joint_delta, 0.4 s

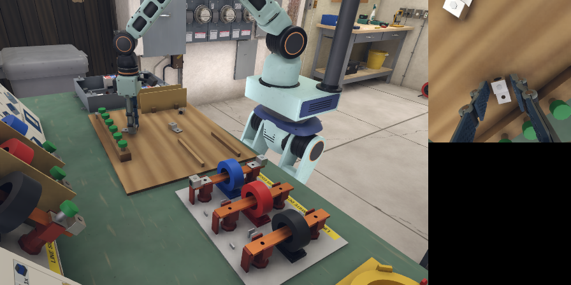R joints 14 45 -9 95 10 41 3, 524 -188 35, 0 0 -100, 51 86 0, 42. Torso joints 412. Base. Camera 816 727 491, -50 -72 -48, -83 55 5

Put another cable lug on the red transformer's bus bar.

R499500499500501500503461 B500500500
